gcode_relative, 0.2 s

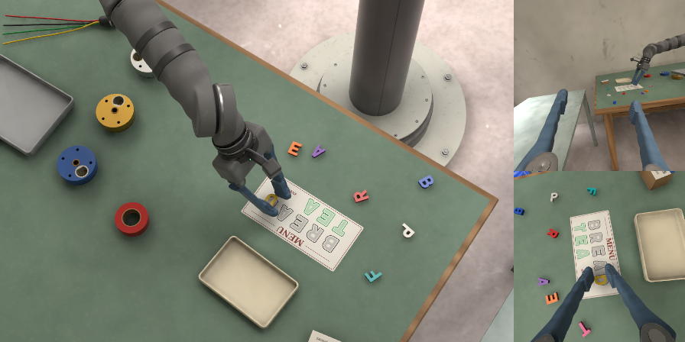R 482 -457 851, 37 26 -89, 57 -82 0, 23. L 415 105 1029, 56 -83 -7, -80 -51 -32, 124. Camera 1026 -619 2265, -39 10 -91, 33 94 -4

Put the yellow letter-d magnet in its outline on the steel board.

T1 G91 G1 X-0.6 Y-0.3 Z-0.9 A0.0 B0.0 C0.0 S13.6
